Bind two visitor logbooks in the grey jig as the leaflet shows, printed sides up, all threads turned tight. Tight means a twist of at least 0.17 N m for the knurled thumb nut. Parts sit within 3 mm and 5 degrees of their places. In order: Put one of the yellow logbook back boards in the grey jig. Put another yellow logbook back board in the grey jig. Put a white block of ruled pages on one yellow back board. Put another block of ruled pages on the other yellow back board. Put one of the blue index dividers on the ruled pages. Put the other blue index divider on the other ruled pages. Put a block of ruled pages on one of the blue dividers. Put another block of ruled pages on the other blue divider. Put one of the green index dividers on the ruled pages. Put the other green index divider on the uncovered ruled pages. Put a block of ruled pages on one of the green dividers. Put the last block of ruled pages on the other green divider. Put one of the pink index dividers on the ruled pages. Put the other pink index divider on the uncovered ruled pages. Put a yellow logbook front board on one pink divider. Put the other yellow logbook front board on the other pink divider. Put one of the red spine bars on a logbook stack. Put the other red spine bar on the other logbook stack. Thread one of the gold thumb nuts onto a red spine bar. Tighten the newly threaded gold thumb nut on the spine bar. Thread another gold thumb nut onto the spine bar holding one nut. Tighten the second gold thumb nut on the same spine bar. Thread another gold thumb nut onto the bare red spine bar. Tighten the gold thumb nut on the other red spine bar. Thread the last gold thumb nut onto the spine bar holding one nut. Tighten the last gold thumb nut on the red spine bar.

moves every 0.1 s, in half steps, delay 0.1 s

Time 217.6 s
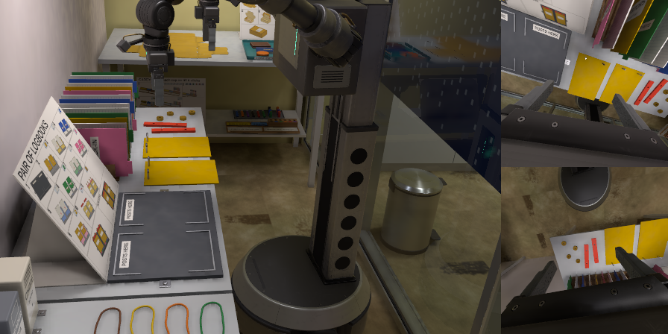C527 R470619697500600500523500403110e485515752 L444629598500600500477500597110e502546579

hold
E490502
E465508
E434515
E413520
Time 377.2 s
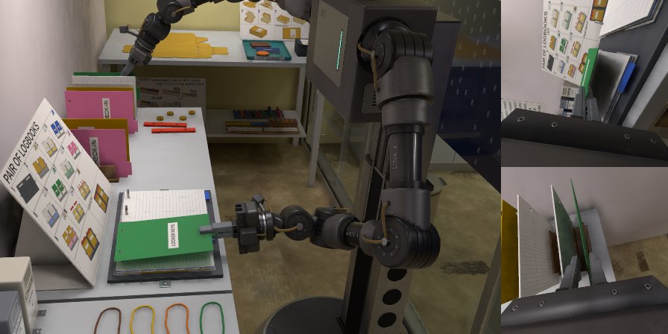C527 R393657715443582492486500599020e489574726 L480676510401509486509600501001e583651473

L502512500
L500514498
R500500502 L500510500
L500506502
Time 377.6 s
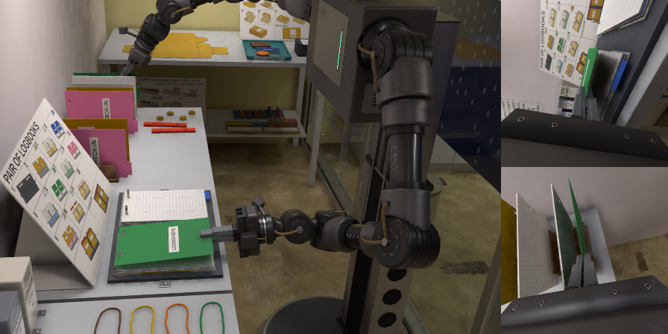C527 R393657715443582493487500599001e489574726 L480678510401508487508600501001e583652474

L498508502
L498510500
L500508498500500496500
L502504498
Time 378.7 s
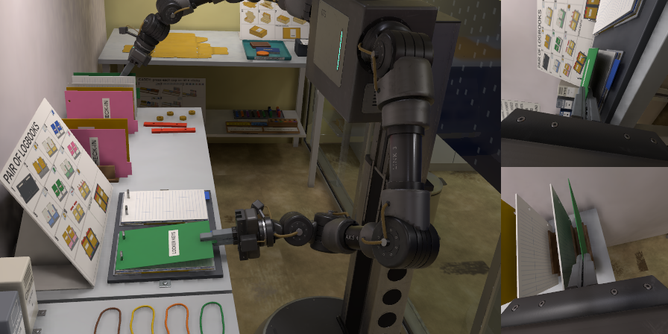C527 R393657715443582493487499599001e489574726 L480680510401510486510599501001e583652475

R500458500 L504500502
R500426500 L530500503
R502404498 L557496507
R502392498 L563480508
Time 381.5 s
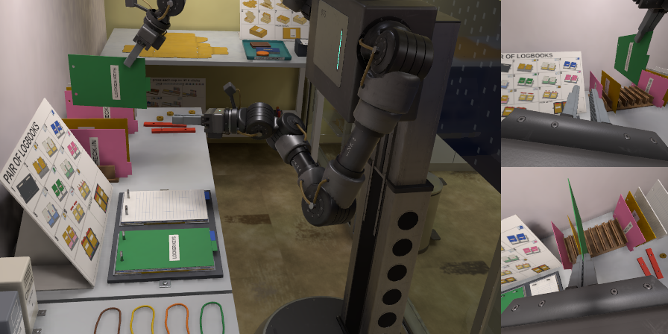C527 R421615614443582501501500600001e470533668 L455634580400503504504517598020e552666535

R506500481500500500500 Le460488486
R502500496 L499498506502502500503e464488477
R511502465500502500500 L486490525512502501500e475490512
R523504421 L472478547526502503500
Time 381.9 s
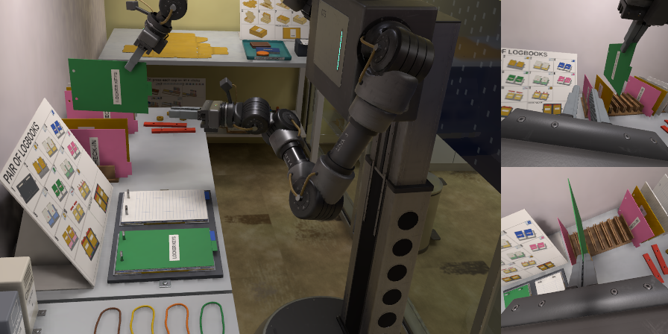C527 R423615609443582501502500600001e471531661 L453632585400502505505510599022e545663534

R530504395500504500500 L479480534522500502500
R528504397e519486388 L491492511
R520502432500502502500e523480421 L478498500502500500500
L454500502
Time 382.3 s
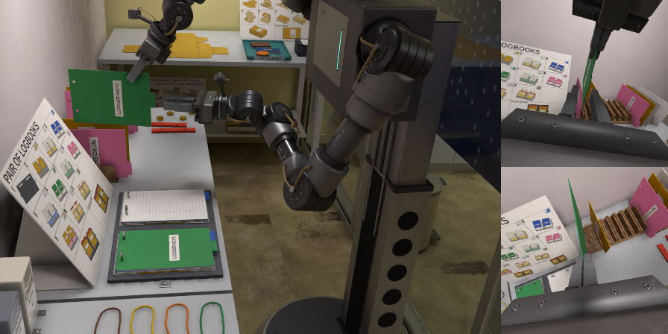C527 R429616589443582503504499600001e473530640 L447629588400500505505500600023e542661540

R500500502 L442500508
L443502510
L456500504
R502498498500500500500 L472498499
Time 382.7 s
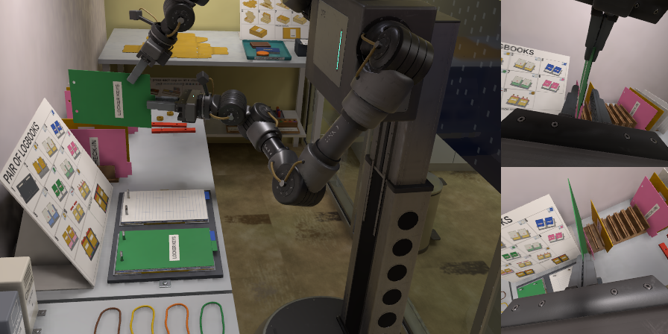C527 R428616590443582503504500600001e473529640 L437630590400500505505500600023e535658539

R504498496 L487498495
hold
R500500502
L500500504500500500477
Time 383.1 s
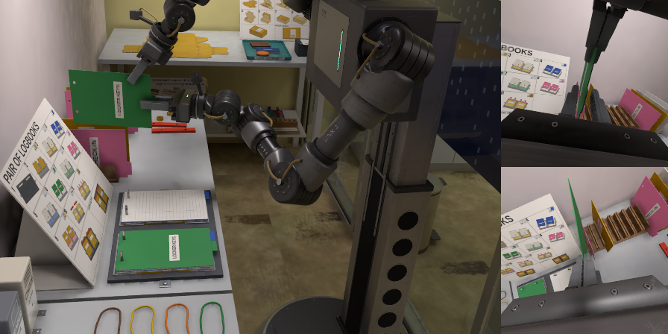C527 R428616590443582503504500600001e473529640 L435629590400500505505500600023e534657539

hold
hold
L502500498
hold
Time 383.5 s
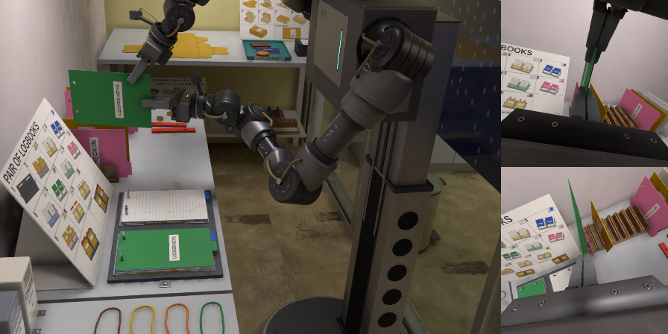C527 R428616590443582503505500600001e473529640 L435630590400500505505500600001e534657539

hold
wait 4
R500498500500500500519
hold
hold
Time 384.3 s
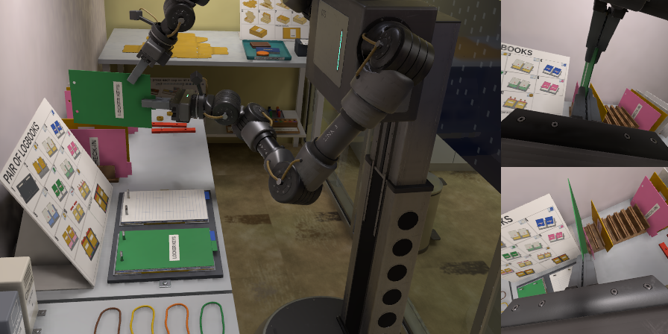C527 R428616590443582503505500600008e473529640 L435630590400500505505500600001e534657539

hold
R506492499
R518476498
R528462499 L506500495492500501500
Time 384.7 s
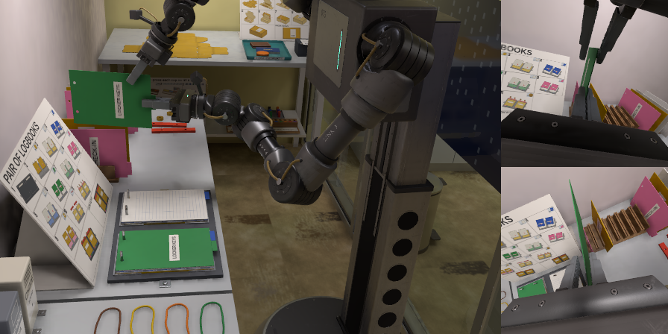C527 R429615590443582503505500600020e474528640 L435630590400500505505500600001e534657539

R532456499e524460502 L519506484478500498500
R526464500e526462498 L530512475466498497500
R514482499 L531516469464498497500
R498496516 L531516471461498496500e512508475
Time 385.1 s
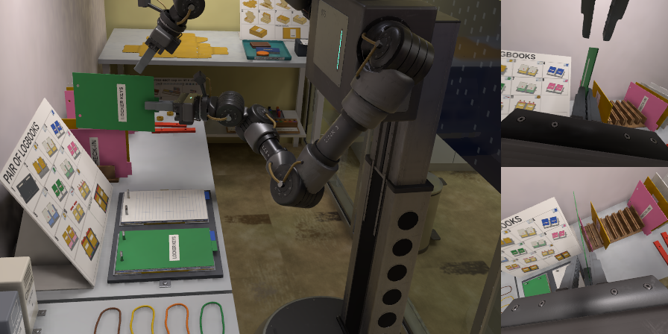C527 R435607590443582503505500600020e479521640 L439631586400502504504518598001e536659535

R481504556500498500500 L529516471461498496500e512506477
R472508589500496500500 L528516475462498498500e514508483
R470510605500494498500 L530516475462496498500e531516493
R470508605500494500500 L530514475462496498500e543520504
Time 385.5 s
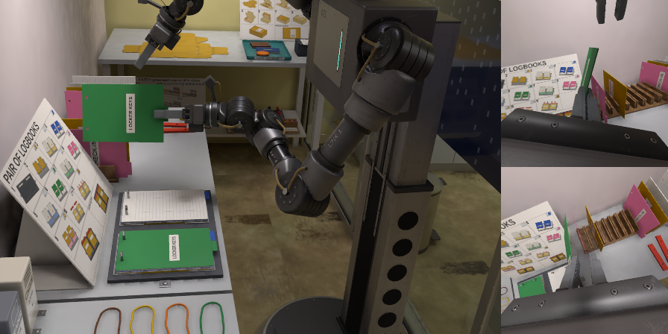C527 R431608602443582502502499600020e476522657 L446635580400506502504545589001e540661531

R473506599500494500500 L532516473464496497500e551520507
R473506595500494500500 L529518471464498497500e551520505
R471508597 L527520471461498496500e540516498
R471510599500496500500 L528524475461498496500e538514494
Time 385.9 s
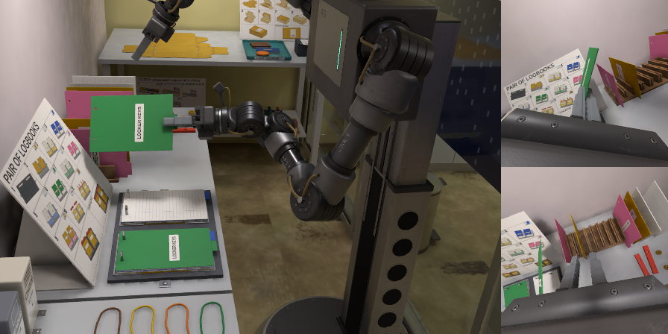C527 R424609626443582499498500600020e477525679 L453639573400509497504570571001e550665532

R470508601500494500500e516538607 L530526475462496498500e550514497
R471506599500494500500e518552609 L534534473462496498500e553514491
R471508599500496500500e522558602 L537542470462498498500
R471508599500496500500 L539550468464498497500
